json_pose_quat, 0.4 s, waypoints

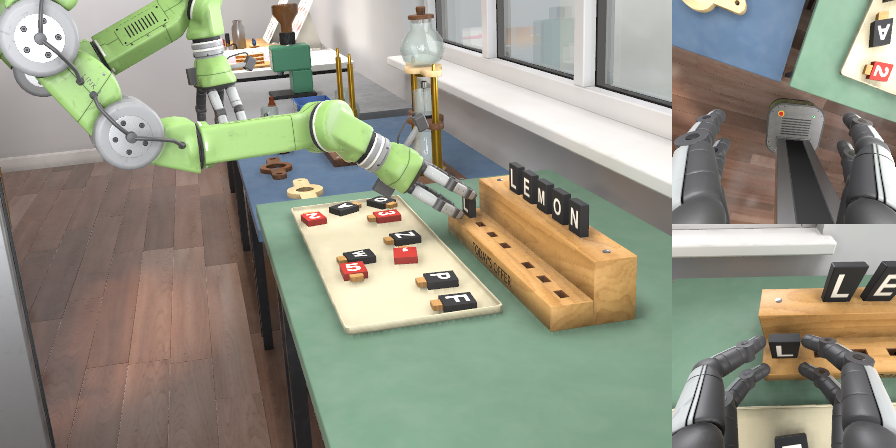R 628 -236 64, 80 -18 -57, -21 -98 1, 38, tips 19 -27 146, 18 27 146, -18 25 146, -18 -25 146. L 346 169 147, 6 -5 -100, 10 -99 5, 126, tips 18 74 147, 18 -74 147, -18 -74 147, -18 74 147. Base. Camera -14 -1406 460, 33 89 -31, 93 -36 -8
{"right": {"position": [0.628, -0.236, 0.064], "rotation": [0.054, 0.881, -0.089, 0.462], "gripper": 0.038, "thumb": [0.019, -0.027, 0.146], "index": [0.018, 0.027, 0.146], "middle": [-0.018, 0.025, 0.146], "ring": [-0.018, -0.025, 0.146]}, "left": {"position": [0.346, 0.169, 0.147], "rotation": [0.025, 0.998, 0.049, 0.028], "gripper": 0.126, "thumb": [0.018, 0.074, 0.147], "index": [0.018, -0.074, 0.147], "middle": [-0.018, -0.074, 0.147], "ring": [-0.018, 0.074, 0.147]}, "base": [0.000, 0.000, 0.000]}

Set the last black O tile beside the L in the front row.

{"right": {"position": [0.618, -0.222, 0.078], "rotation": [0.075, 0.902, -0.025, 0.425], "gripper": 0.035, "thumb": [0.019, -0.025, 0.146], "index": [0.018, 0.025, 0.146], "middle": [-0.018, 0.024, 0.146], "ring": [-0.018, -0.023, 0.147]}}
